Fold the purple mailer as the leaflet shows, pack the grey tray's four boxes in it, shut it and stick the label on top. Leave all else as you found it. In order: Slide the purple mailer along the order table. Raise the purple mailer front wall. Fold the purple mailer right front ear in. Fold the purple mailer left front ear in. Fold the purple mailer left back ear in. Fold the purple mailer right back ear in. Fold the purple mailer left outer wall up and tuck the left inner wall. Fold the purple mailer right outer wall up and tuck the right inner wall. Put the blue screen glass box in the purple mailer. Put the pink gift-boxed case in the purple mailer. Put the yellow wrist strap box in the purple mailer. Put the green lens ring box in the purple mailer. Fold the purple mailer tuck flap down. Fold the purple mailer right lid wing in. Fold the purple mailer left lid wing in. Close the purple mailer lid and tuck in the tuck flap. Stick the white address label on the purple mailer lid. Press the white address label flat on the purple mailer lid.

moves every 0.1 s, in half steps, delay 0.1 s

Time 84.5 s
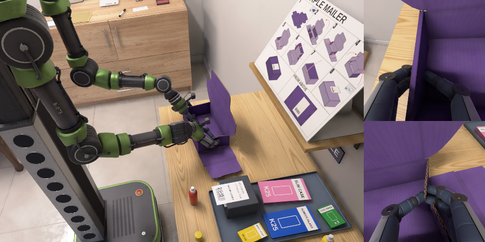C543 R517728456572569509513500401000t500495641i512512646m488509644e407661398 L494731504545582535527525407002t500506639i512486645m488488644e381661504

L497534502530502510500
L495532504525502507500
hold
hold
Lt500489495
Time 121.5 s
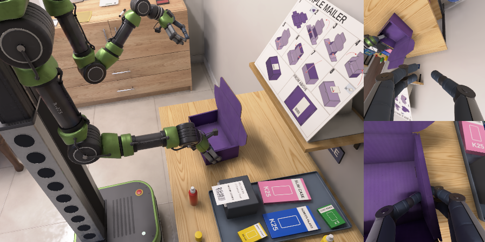C543 R516730433556583492516479404003t500488640i512508645m488508645e407661398 L489649545564569466546501589026t500522645i512479647m488479646e387661509

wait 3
Rt500508497i500492496m500491495
Rt500501500i500499500m500499500
Rt500499500i500501500m500501500
Rt500497500i500502500m500502500
hold
hold
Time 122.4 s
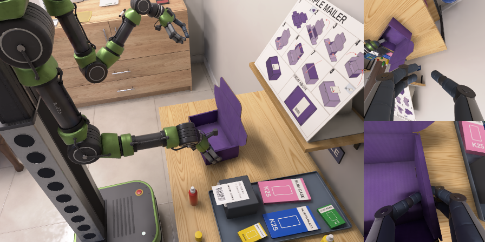C543 R516730433555583491516479404008t500486640i512511646m488510645e407661398 L489649545563570466547500588026t500522645i512479647m488479646e388661509

Ri500501500m500501500
hold
R492478499
R482438496
R471396494
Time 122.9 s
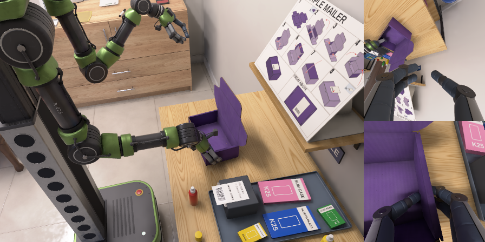C543 R516729433555583491516479404010t500485640i512512646m488511645e405661397 L489649545563570466547500588026t500522645i512479647m488479646e388661509

R465372493t500502500
R467380492493490498500i500502500m500502500
R483408490478468494500t500502501i500504500m500504500
R499440488463448490500t500494503i500511501m500511501
R512456486453436487500t500491504
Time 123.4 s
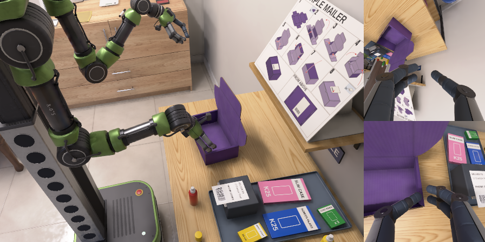C543 R510706431558581492526472408010t500486641i512514646m488514645e400661395 L489649545563570466547500588026t500522645i512479647m488479646e388661509

R517462485452434486500t500489504i500510501m500510501
R515466484452434488500t500492502
R516466481452434488500t500493501i500506500m500506500
R517466480452432488500t500495501
R519468479452432488500t500495501i500505500m500505500
